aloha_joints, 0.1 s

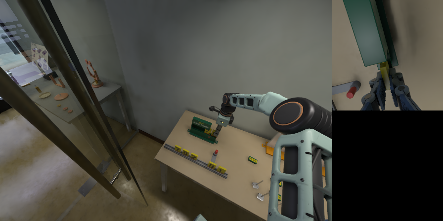R joints -17 62 25 69 -28 55 -60, 564 321 896, 0 -1 -100, 96 29 0, 9. Torso joints 434. Base. Camera -23 194 1575, 50 52 -69, 72 -70 0
[-0.305, 1.079, 0.440, 1.202, -0.485, 0.966, -1.053, 0.06, 0.434, 0.000, 0.000, 0.000]

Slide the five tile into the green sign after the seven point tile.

[-0.342, 1.093, 0.439, 1.171, -0.482, 0.980, -1.029, 0.00, 0.434, 0.000, 0.000, 0.000]
